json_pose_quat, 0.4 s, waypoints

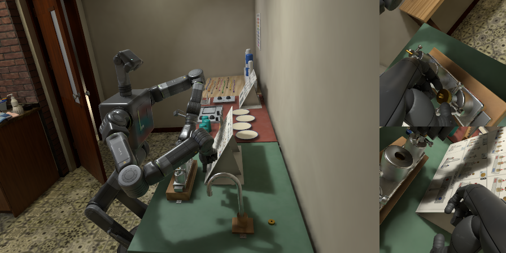R 420 -202 126, 0 0 -100, -2 100 0, 23, tips 16 21 107, 16 73 108, 6 44 74, -10 40 66, -21 39 60. L 293 -40 135, 0 0 -100, 30 95 0, 12, tips 18 -28 106, 18 -65 107, 7 -44 74, -10 -41 66, -22 -39 60. Base. Camera 610 -1231 747, -21 91 -36, 98 19 -11
{"right": {"position": [0.420, -0.202, 0.126], "rotation": [0.001, -0.009, 1.000, 0.002], "gripper": 0.023, "thumb": [0.016, 0.021, 0.107], "index": [0.016, 0.073, 0.108], "middle": [0.006, 0.044, 0.074], "ring": [-0.010, 0.040, 0.066], "little": [-0.021, 0.039, 0.060]}, "left": {"position": [0.293, -0.040, 0.135], "rotation": [0.001, -0.150, -0.989, 0.000], "gripper": 0.012, "thumb": [0.018, -0.028, 0.106], "index": [0.018, -0.065, 0.107], "middle": [0.007, -0.044, 0.074], "ring": [-0.010, -0.041, 0.066], "little": [-0.022, -0.039, 0.060]}, "base": [0.000, 0.000, 0.000]}

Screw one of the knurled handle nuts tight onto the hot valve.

{"right": {"position": [0.420, -0.202, 0.125], "rotation": [0.000, -0.009, 1.000, 0.002], "thumb": [0.016, 0.020, 0.107], "index": [0.017, 0.073, 0.107], "middle": [0.007, 0.044, 0.074], "ring": [-0.010, 0.040, 0.067]}, "left": {"position": [0.288, -0.040, 0.134], "rotation": [0.002, -0.050, -0.999, 0.000], "gripper": 0.000, "thumb": [0.018, -0.033, 0.104], "index": [0.019, -0.059, 0.105], "middle": [0.007, -0.044, 0.071], "ring": [-0.010, -0.041, 0.063], "little": [-0.022, -0.039, 0.058]}}
